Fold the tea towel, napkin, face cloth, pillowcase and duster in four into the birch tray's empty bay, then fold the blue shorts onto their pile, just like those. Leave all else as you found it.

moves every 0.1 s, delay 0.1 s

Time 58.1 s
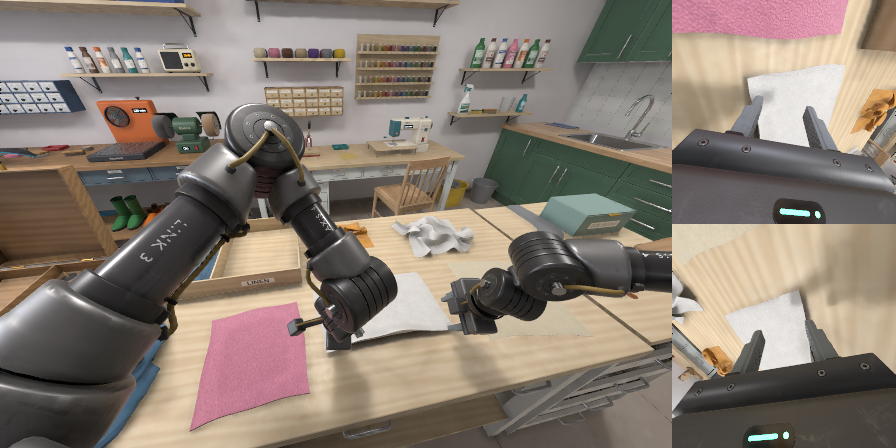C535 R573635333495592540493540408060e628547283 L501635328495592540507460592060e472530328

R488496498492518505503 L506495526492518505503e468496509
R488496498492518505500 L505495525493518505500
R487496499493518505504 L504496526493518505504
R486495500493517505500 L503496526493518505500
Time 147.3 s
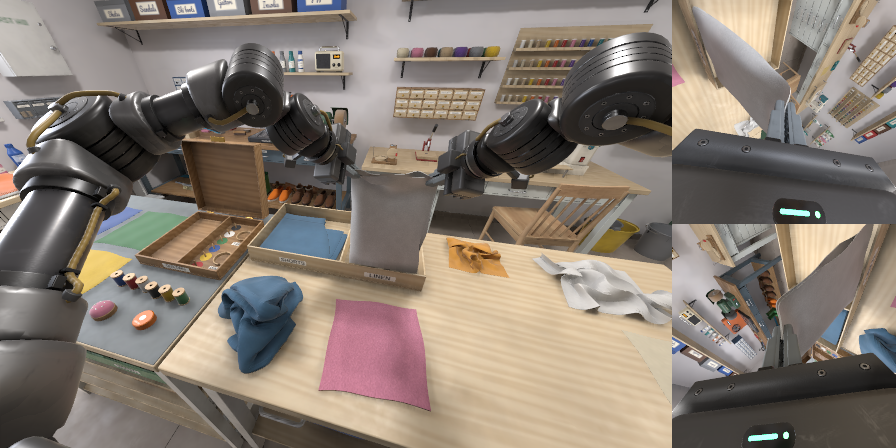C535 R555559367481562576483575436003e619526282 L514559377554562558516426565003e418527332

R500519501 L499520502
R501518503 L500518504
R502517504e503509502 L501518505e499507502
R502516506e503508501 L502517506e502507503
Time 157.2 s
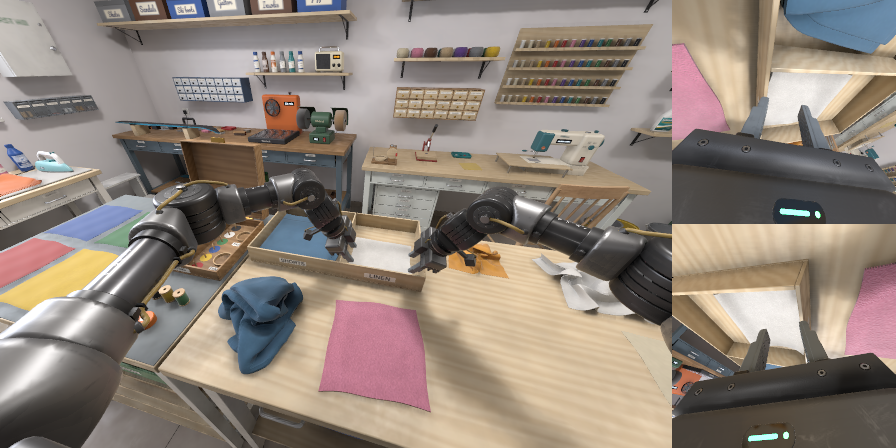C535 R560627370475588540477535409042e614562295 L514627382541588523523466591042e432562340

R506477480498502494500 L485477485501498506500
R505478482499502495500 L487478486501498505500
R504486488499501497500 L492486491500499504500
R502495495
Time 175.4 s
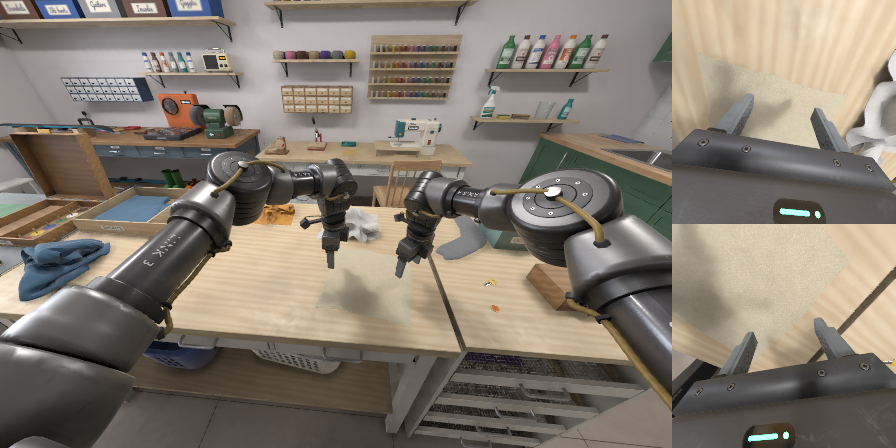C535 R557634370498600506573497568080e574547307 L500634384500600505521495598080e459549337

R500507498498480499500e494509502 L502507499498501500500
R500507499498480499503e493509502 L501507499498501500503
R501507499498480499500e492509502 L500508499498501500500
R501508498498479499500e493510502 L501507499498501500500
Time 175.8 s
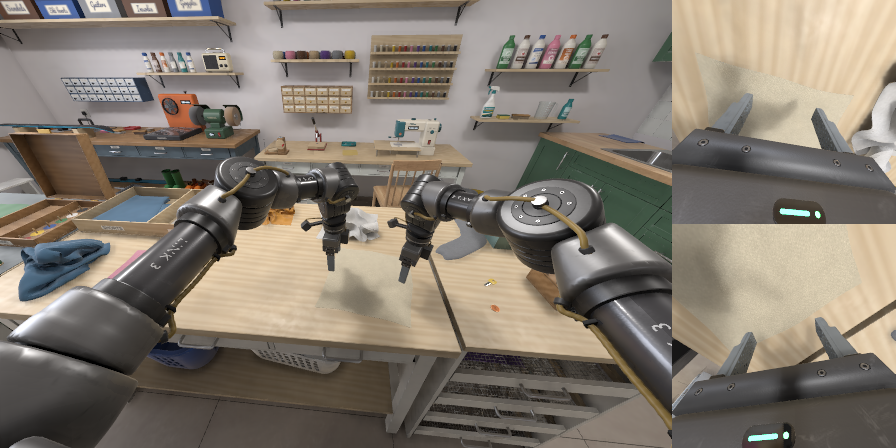C535 R558636370498600503554498584083e572549308 L500636384501600503522497597083e461551337

R501508498498480498500 L502507499499501501500
R501507499499481499500 L501507499499501501500
R500504499499488499500e495504501 L500504499499501500500
R500501499500495500503e498504499 L500501500499500500503
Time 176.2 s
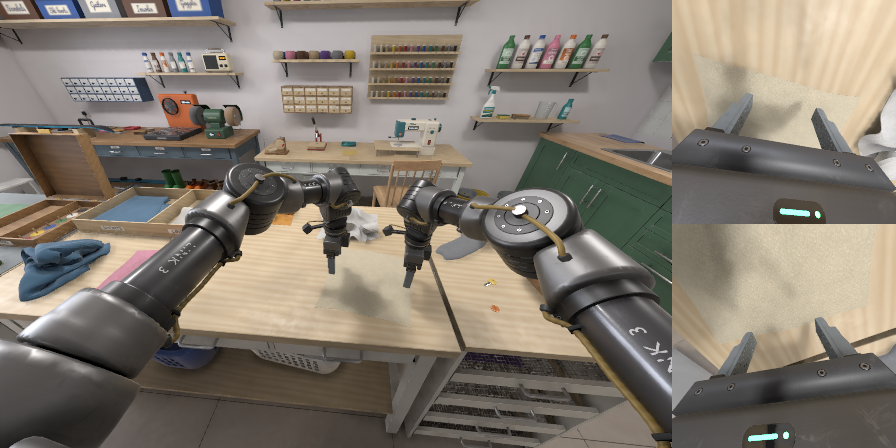C535 R558640369500600500529500596083e569552308 L501640384500600501524499597083e464554337

L500500500500500500500
R500500500500500500500
hold
hold
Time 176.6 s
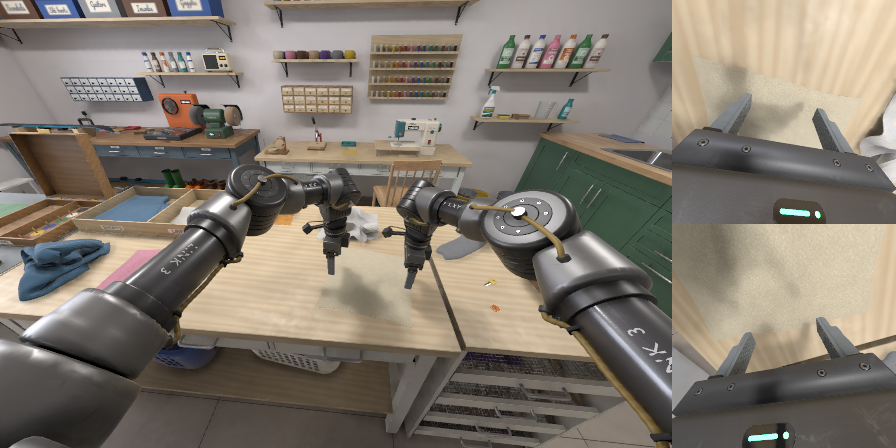C535 R558640369500600500524500597086e569553309 L501640384500600500524500597086e464554337

R500499500
hold
hold
hold
hold
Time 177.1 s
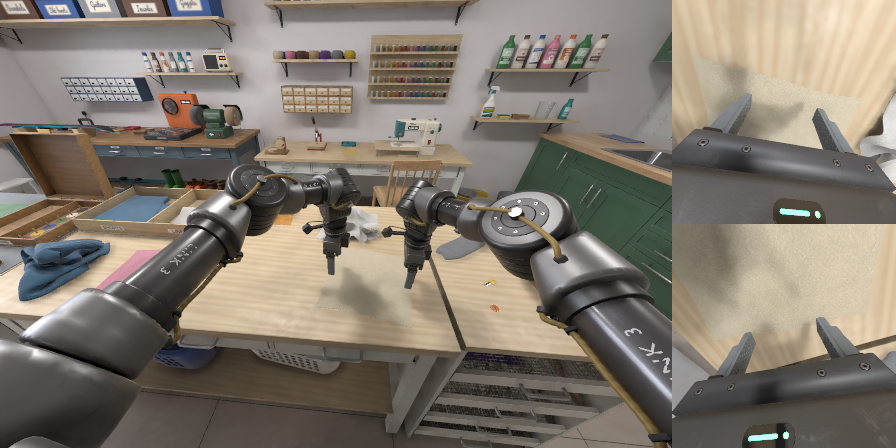C535 R558640369500600500524500597086e569553309 L501640384500600500524500597086e464554337

hold
L499500500
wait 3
R500509499 L500509499
R500518499 L500518499
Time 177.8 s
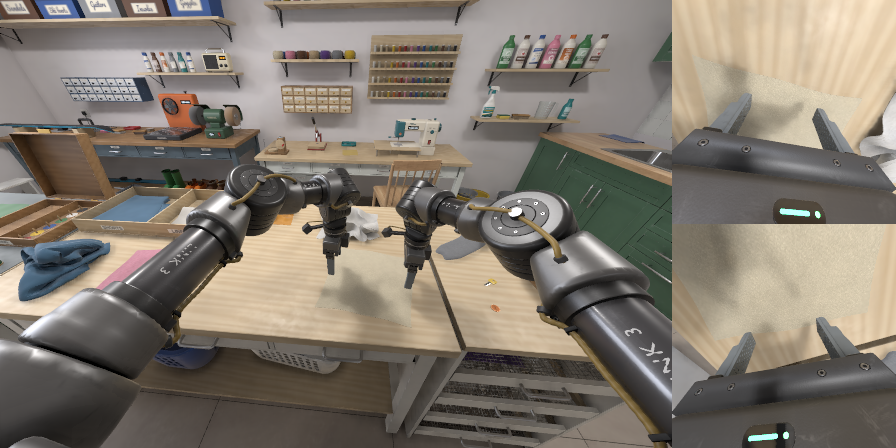C535 R558641369500600500524500597086e569554309 L501641384500600500524500597086e464554337

R501525498 L499525499
R500524499 L500523500
R500518499 L500518499
R500511500 L500511499
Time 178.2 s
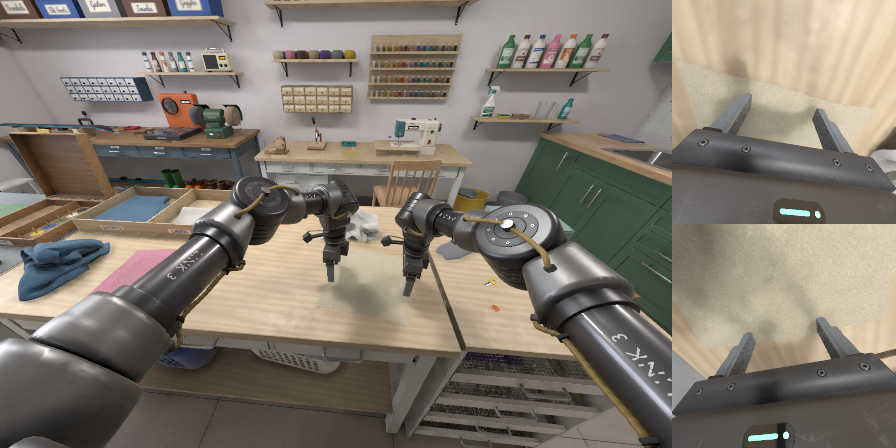C535 R558649368500600499524501597086e569559309 L500649383500600500524500597086e464559337

R500507500 L500507500
R500506500 L500506500
R500505500
L500502500
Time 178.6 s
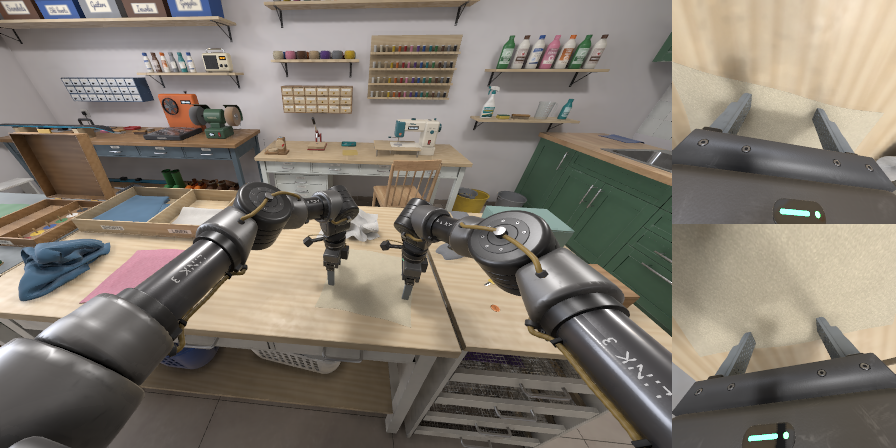C535 R558652369500600500524500597086e568562309 L501652383500600500524500597086e465562337

L500501500500500500497
R500501499500500500497 L500501500500500500496
L500501500500500500509
R501501500500500500497 L500501501500500500497
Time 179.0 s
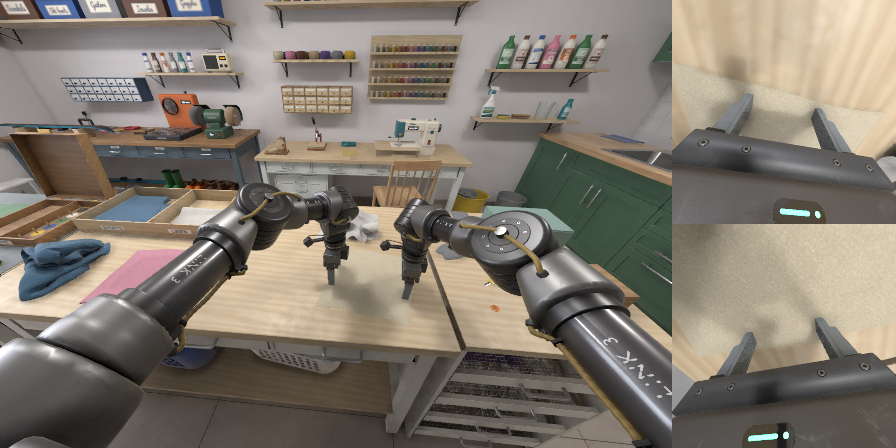C535 R558652369500600500524500597083e568562309 L501652383500600500524500597082e465562337

hold
R500501500
hold
hold
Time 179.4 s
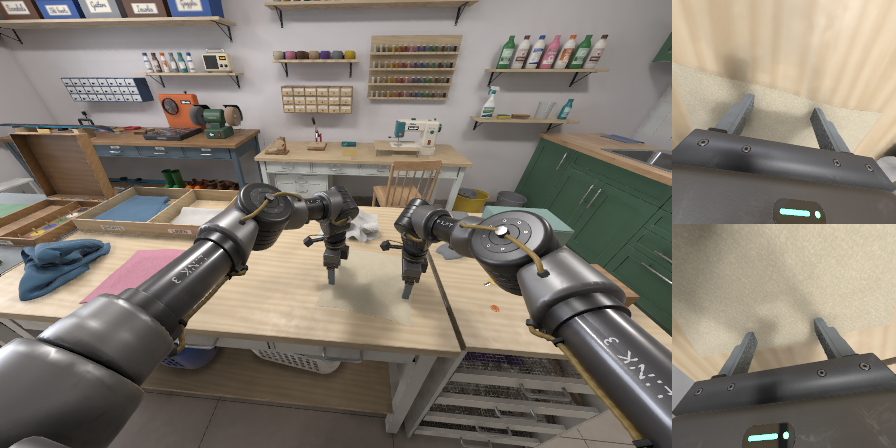C535 R558652369500600500524500597080e568562309 L501652384500600500524500597079e465563337

L499501500
R500501500499500500497 L499501500500500500497
hold
R500501500500500500500
hold
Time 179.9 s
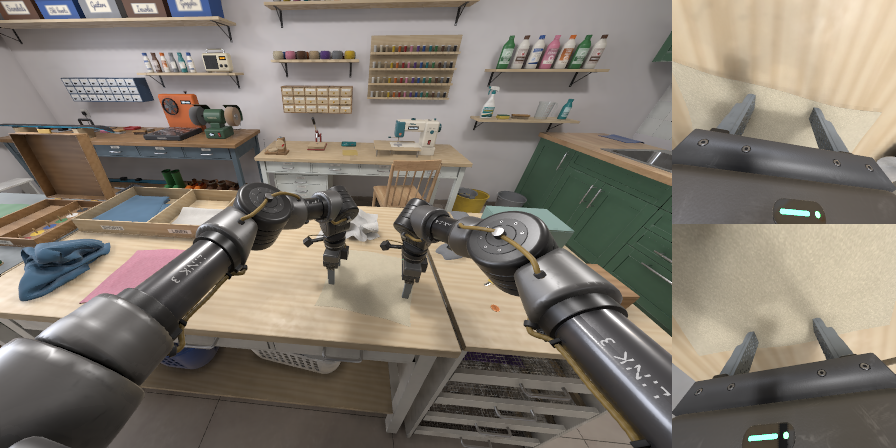C535 R558652369500600500524500597077e568562309 L501652383500600500524500597076e465562337

R500501500500500500496 L500501500500500500497
hold
hold
hold
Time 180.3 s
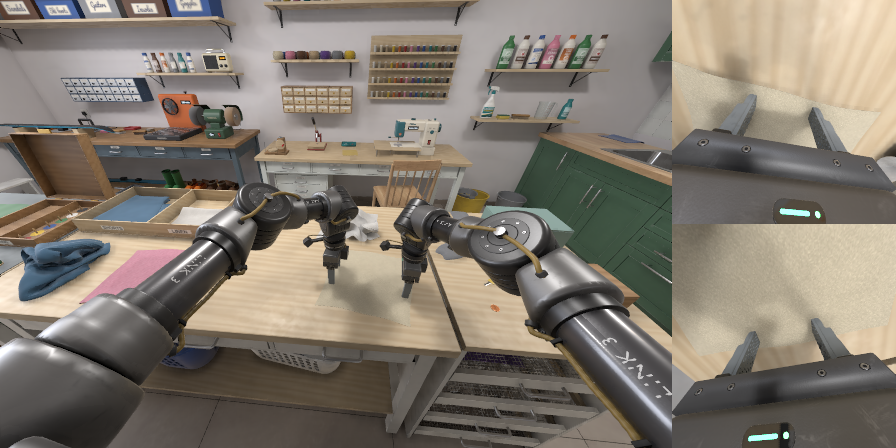C535 R558652369500600500524500597074e568562309 L501652383500600500524500597073e465562337

R500501500500500500496 L500501500500500500496
hold
hold
hold
R500501500500500500496 L500501501500500500496
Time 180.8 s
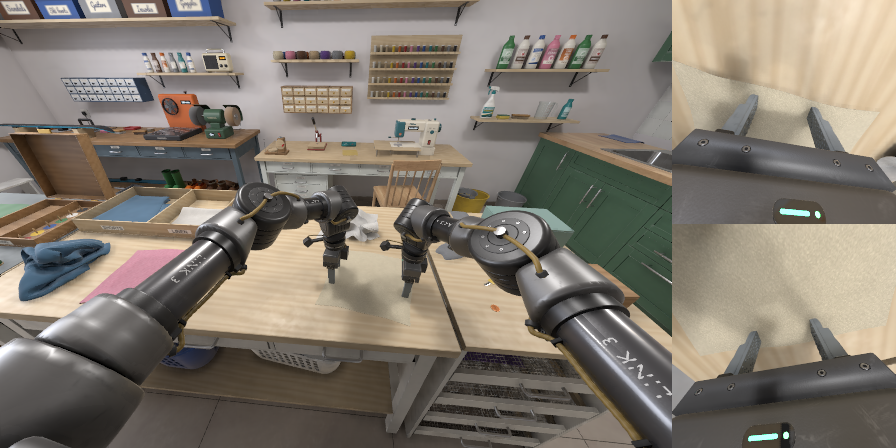C535 R558652369500600500524500597070e568562309 L501652383500600500524500597070e465562337

hold
hold
L500501500
R500501500500500500497 L500501500500500500497
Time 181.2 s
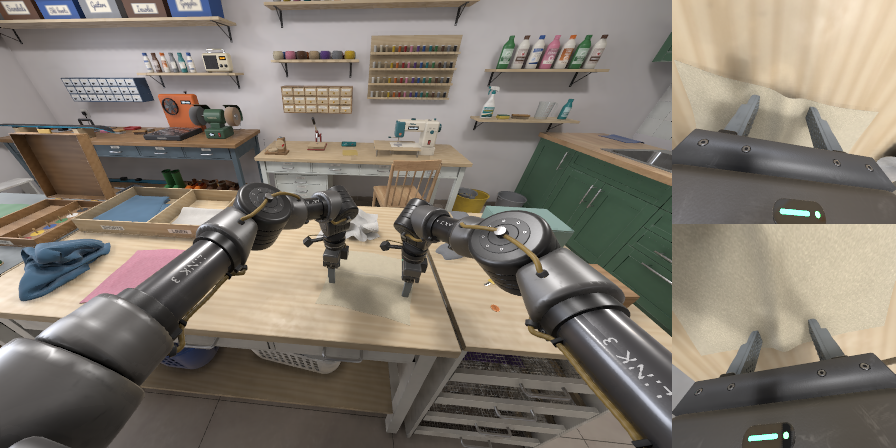C535 R558652369500600500524500597066e568562309 L501652384500600500524500597066e465562337

hold
hold
hold
R501501500500500500496 L500501500500500500496
hold
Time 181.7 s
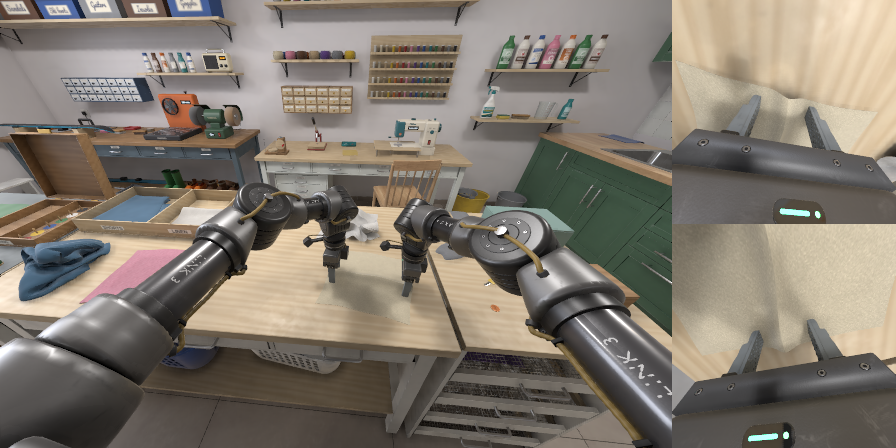C535 R558652369500600500524500597059e568562309 L501652383500600500524500597059e465562337

hold
R500501500
R500501500499500500496 L500501500500500500496
hold
hold
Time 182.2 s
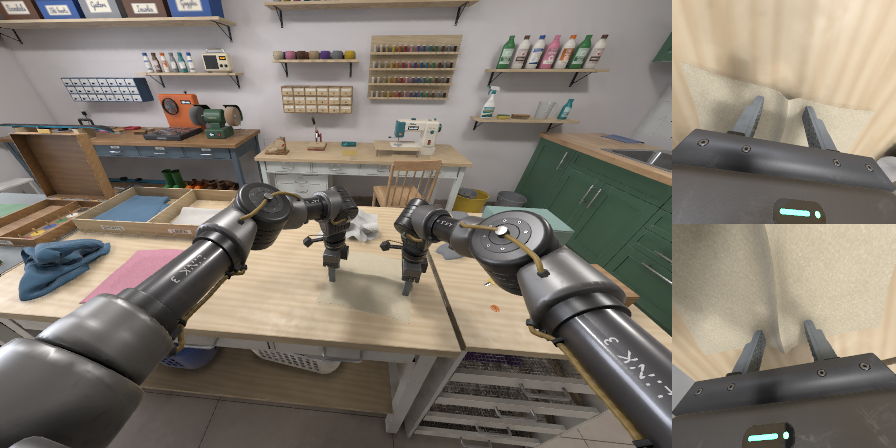C535 R558652369500600500524500597055e568562309 L501652383500600500524500597055e464562337

hold
R500501500500500500496 L500501501500500500496
hold
hold
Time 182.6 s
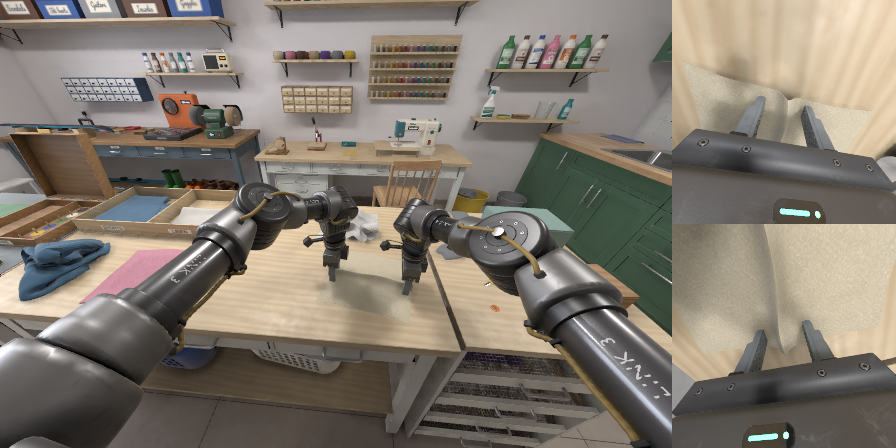C535 R558652369500600500524500597051e568562309 L500652383500600500524500597051e464562337

L500501500
R500501500500500500497 L500501500500500500496
hold
hold
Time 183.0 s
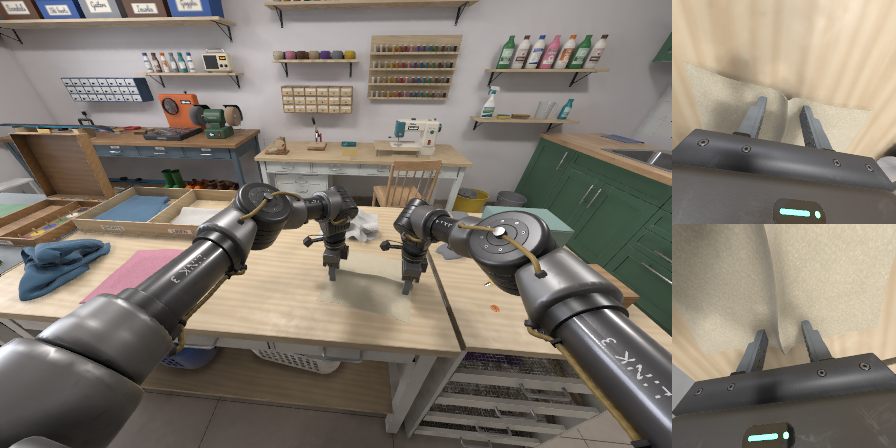C535 R558652369500600500524500597048e568562309 L501652383500600500524500597047e465562337

hold
R500501500500500500496 L500501500500500500497
hold
hold
hold
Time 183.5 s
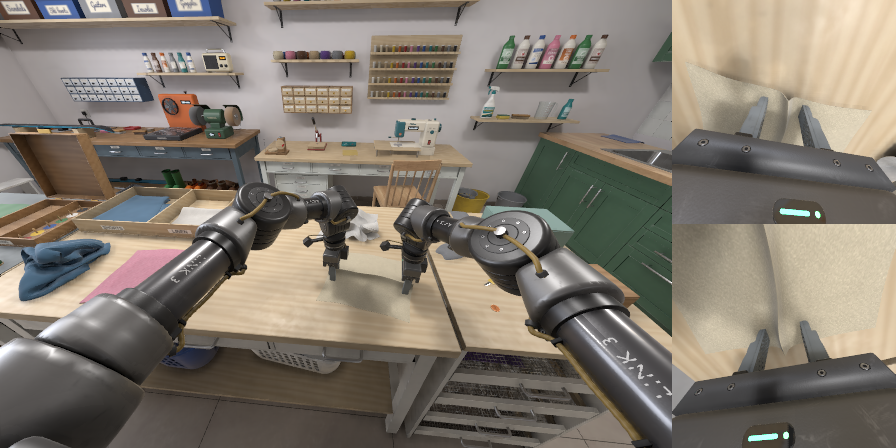C535 R558652369500600500524500597044e568562309 L501652383500600500524500597044e464562337

R500501500500500501496 L500501500500500500496
hold
hold
hold
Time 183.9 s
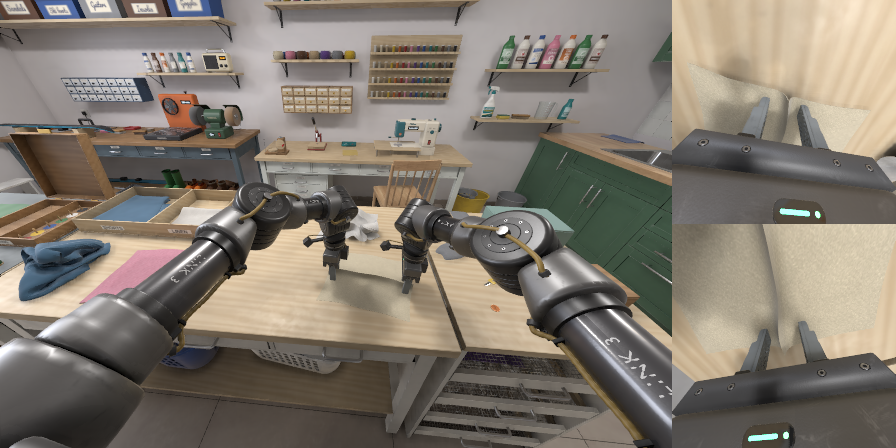C535 R558652369500600500524500597040e569562309 L501652383500600500524500597040e464562337

R500501500499501500496 L500501501500500500496
hold
R500501500500500500500
L500501500
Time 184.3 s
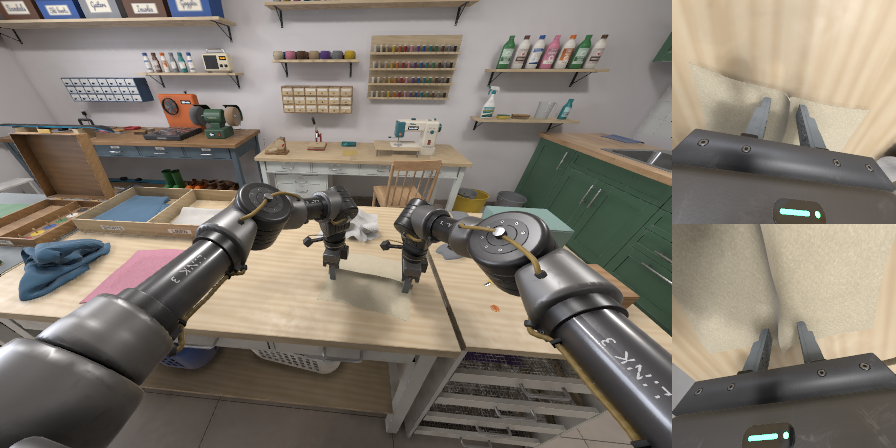C535 R558652369500600500525500597036e568562309 L501652384500600500524500597036e465562337

R501501500500500500496 L500501500500500500496
hold
hold
hold
R500501500500500500497 L500501500500500501497
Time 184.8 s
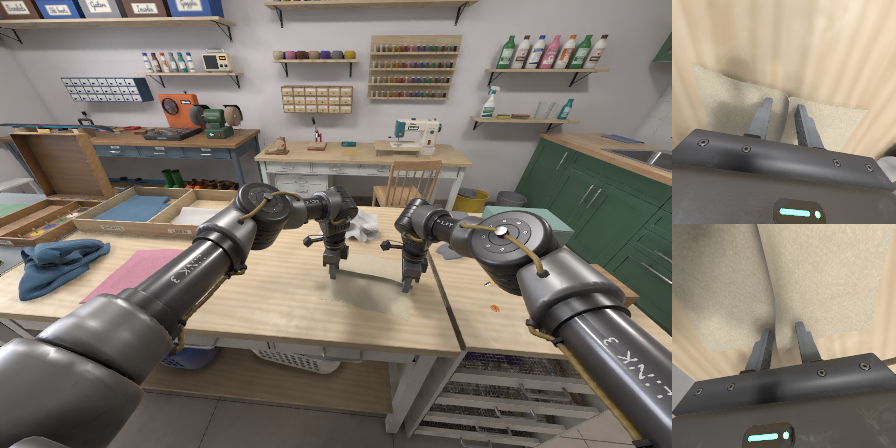C535 R558652369500600500525500597032e568562309 L501652383501600500524500597032e465562337

L500501500500500501497
L500501500500500500500
hold
R500501500500500500496 L500501501500500500495
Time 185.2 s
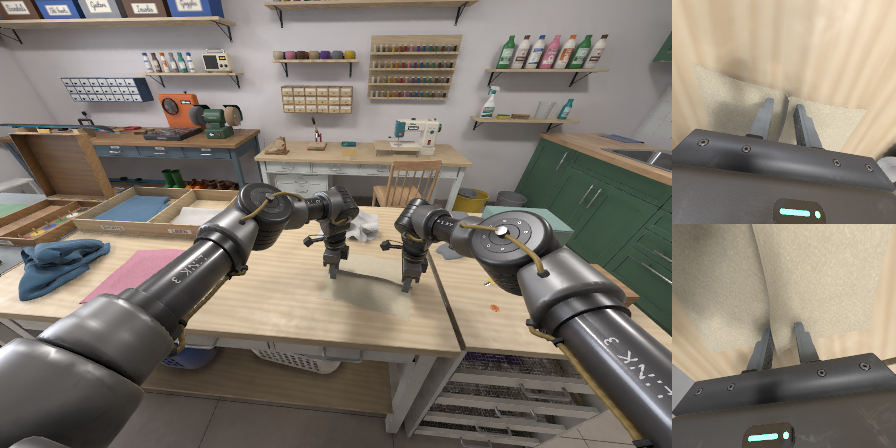C535 R558652369500600500524500597029e568562309 L500652383500600500524500597029e465562337

hold
hold
L500501500
R500501500499500500496 L500501500500500500497
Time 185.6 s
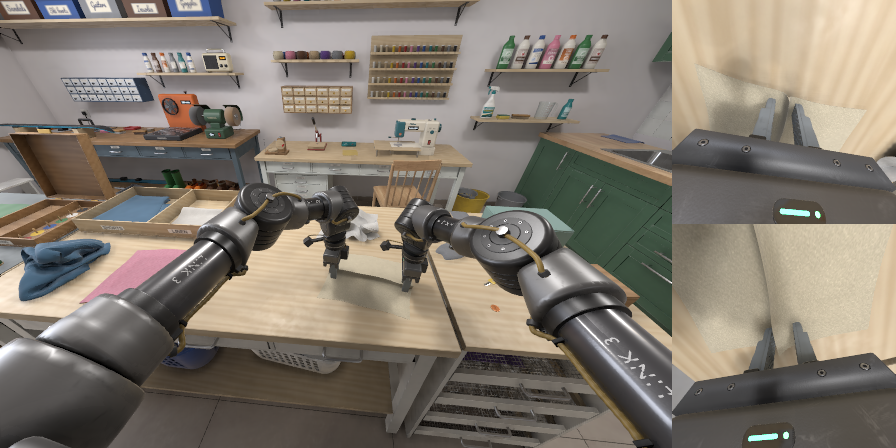C535 R558652369500600500524500597026e569562309 L501652384500600500524500597025e465563337

hold
hold
hold
R500501500500500500496 L500501500500500500496
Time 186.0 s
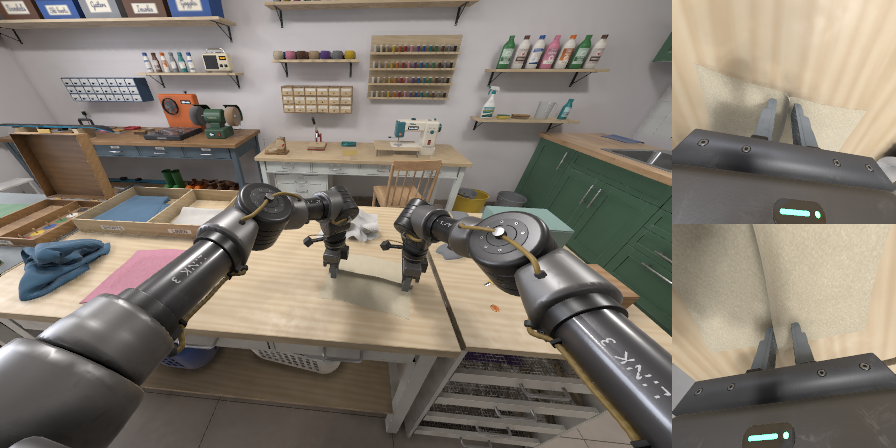C535 R558652369500600500525501597022e568562309 L501652383500600500524500597022e465562337

hold
hold
hold
R500501500500500500496 L500501500500500500496
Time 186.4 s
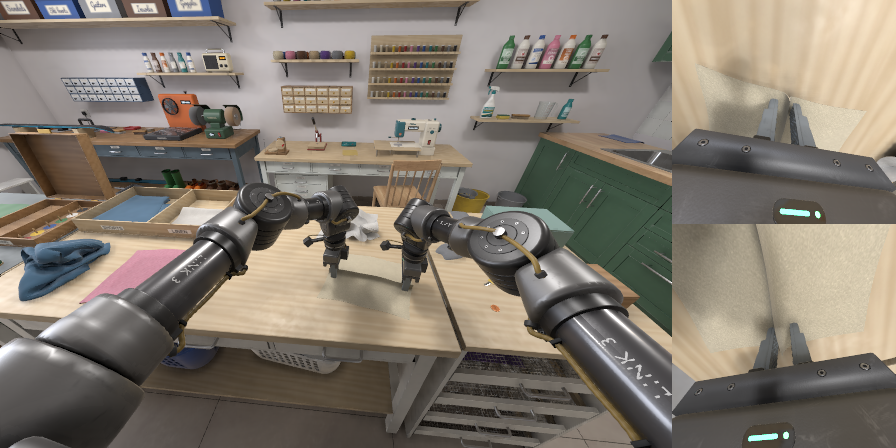C535 R558652369500600500524500597018e568562309 L501652383500600500524500597018e465562337

hold
hold
hold
R501501500500500500496 L500501501500500500496
hold
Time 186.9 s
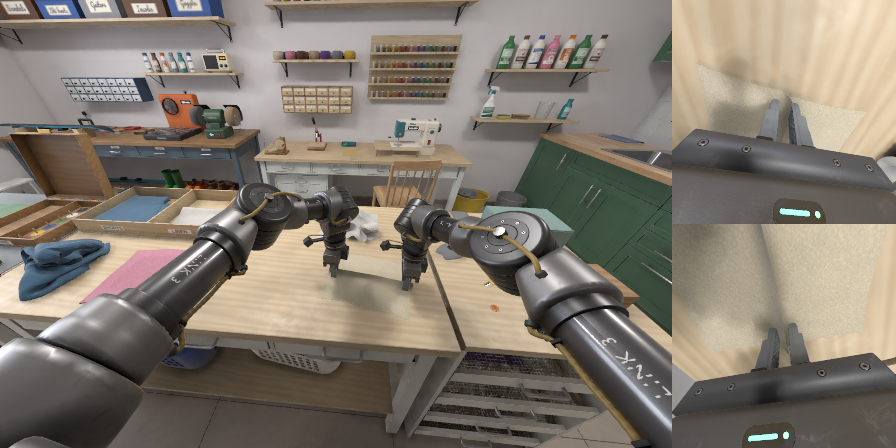C535 R558652369500600500524500597011e568562309 L501652383500600500524500597011e465562337

hold
hold
R500501501500500500497 L500501500500500500497
hold
R500501500500500500503 L500501500500500500503
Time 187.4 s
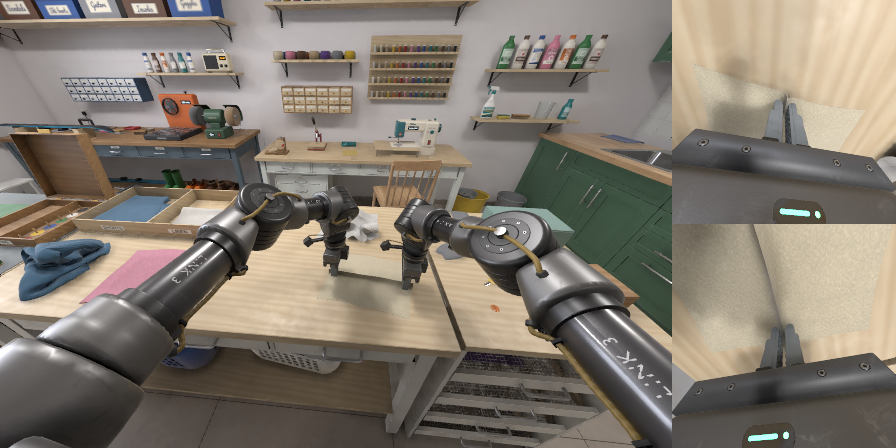C535 R558652369500600500524500597006e568562309 L501652384500600500524500597006e465562337

hold
R501501500500500500497 L500501500500500500497
R501501501500500500497
hold
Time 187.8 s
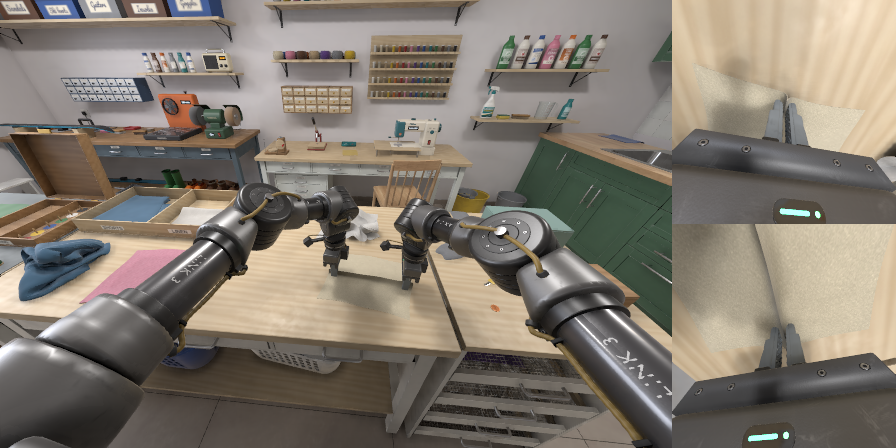C535 R558652369500600500524500597003e568562309 L501652384500600500524500597006e465562337

R500501501500500500505 L500501500499500500505
hold
R500501500500500500495 L500501500500500500495
hold
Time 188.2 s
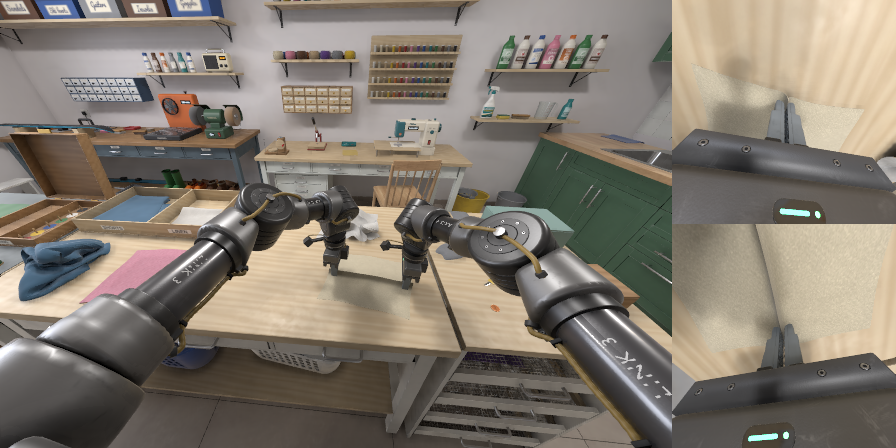C535 R558652369500600500524501597005e568562309 L501652384500600500524500597004e466563337

hold
hold
hold
hold
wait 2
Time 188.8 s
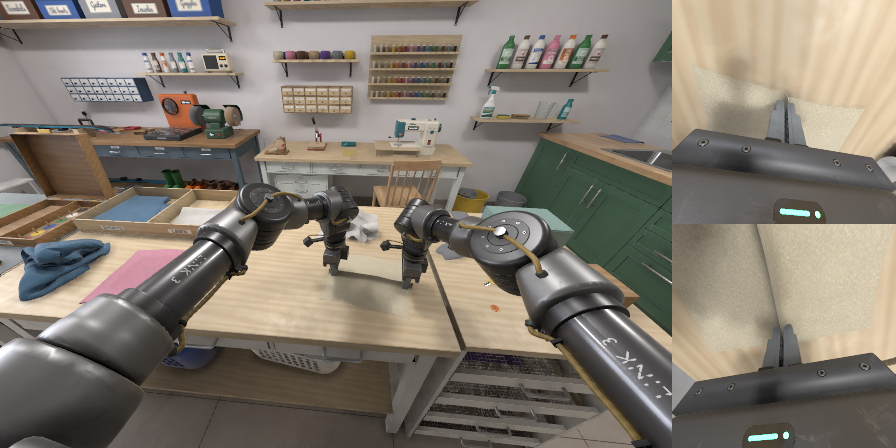C535 R558652369500600500524500597002e568562309 L501652383500600500524500597002e465563337

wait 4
R500491500 L500491500
R500482499 L500482499
R500474498 L500474498
R499474497 L500474496
R500474497 L499474497
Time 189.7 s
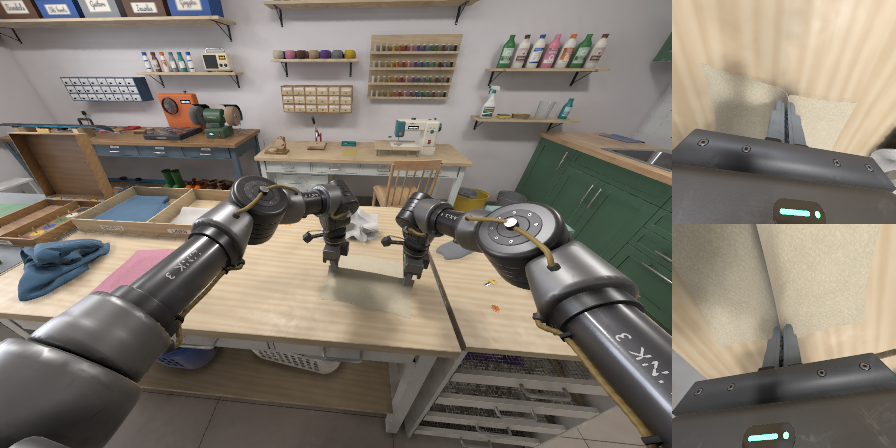C535 R558645368500600500524500597002e571555309 L500645383500600500525500597002e462557337

R500474497 L500474498
R501472493500502500500 L502473498499502500500
R501471488500504500500 L504470497500504500500e500477497
R502468486500506500500 L505468496500505500500e501475496
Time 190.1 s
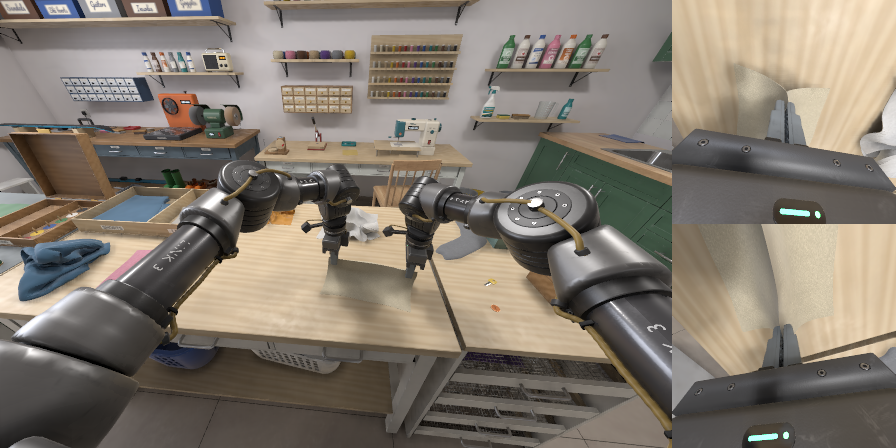C535 R558635366500600500526500597002e576546307 L501635382500600500526500597002e462549336

R502468485500506500500 L505468495500506500500e502475495
R502468485500506500500 L505469496500506500500e505476494
R501471485499506500500 L506471498500506500500e506475492
R500479483500510500500 L510479500501510499500e508483494
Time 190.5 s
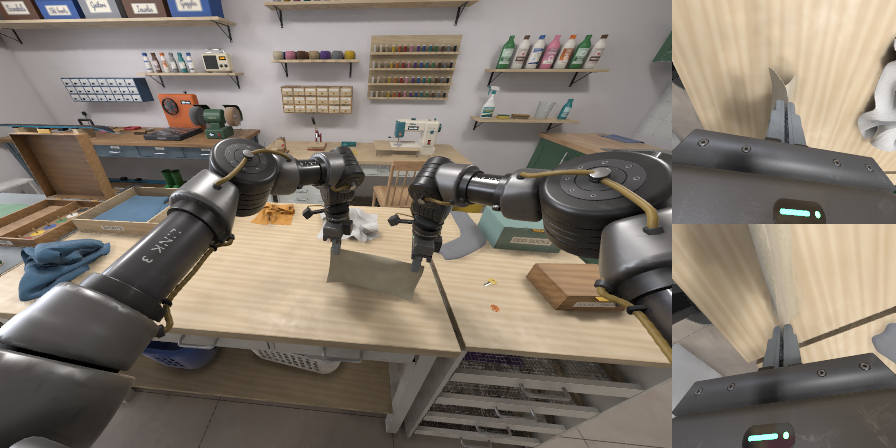C535 R559624361500600500533500595002e581538305 L503624381500600500533500595002e462541335

R497490480500514499500e516486492 L514490501502514499500e510492495
R497496478501516499500e517488492 L517496503502517498500
R496497478501516499500e515492493 L518497505503517498500
R496497478501517499500e515493493 L517497505503517497500
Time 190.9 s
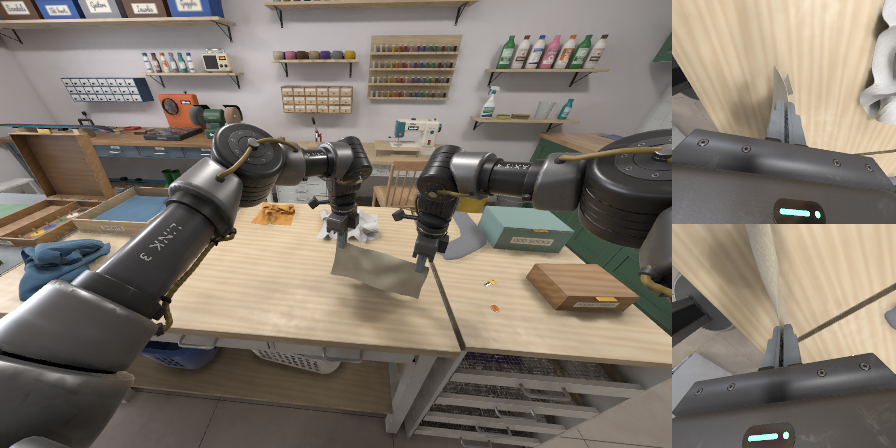C535 R558618354501600501548499588002e587532301 L507618381502600502548498588002e466537333

R495497478501517499500e510491494 L517497504503516497500
R495497478501517499500e509491494 L517496503503516497500
R495497478501517499500 L518497504503517498500
R496496478501517499500e507492494 L517497504503517498500
